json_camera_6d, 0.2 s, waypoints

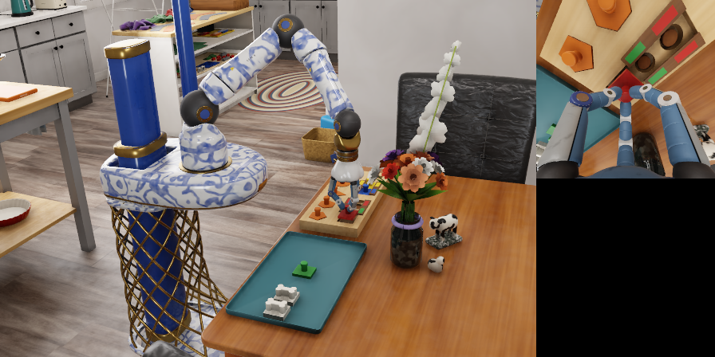R 231 78 1747, 6 91 41, 98 3 -20, 13, tips 0 -14 145, 13 7 145, -12 7 145. Base. Camera 1604, -6 -91 -41
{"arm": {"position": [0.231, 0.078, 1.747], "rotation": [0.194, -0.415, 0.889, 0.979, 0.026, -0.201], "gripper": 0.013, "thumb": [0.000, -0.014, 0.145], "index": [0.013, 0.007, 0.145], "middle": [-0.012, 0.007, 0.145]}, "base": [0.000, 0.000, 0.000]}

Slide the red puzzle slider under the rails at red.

{"arm": {"position": [0.230, 0.081, 1.747], "rotation": [0.192, -0.415, 0.889, 0.980, 0.025, -0.199], "gripper": 0.001, "thumb": [0.000, -0.004, 0.140], "index": [0.000, 0.000, 0.137], "middle": [0.002, -0.001, 0.138]}, "base": [0.000, 0.000, 0.000]}
